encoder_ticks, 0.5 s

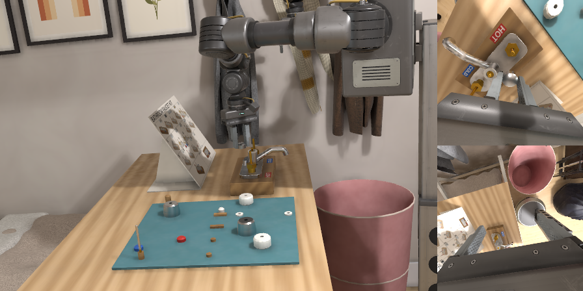R joints 152 56 -132 128 -82 32 -132, 380 -400 410, -1 0 -100, -97 -24 1, 110. L joints 93 1 -110 91 -70 2 134, 490 23 147, 0 0 -100, 71 70 1, 31. Torso joints 918. Base. Camera -57 1492 575, 38 -89 -26, -92 -37 -10
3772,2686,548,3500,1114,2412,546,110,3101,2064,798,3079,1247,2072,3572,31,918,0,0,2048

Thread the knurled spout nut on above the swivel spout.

3772,2687,549,3502,1115,2412,547,110,3106,1992,779,3065,1273,2085,3655,22,919,0,0,2048
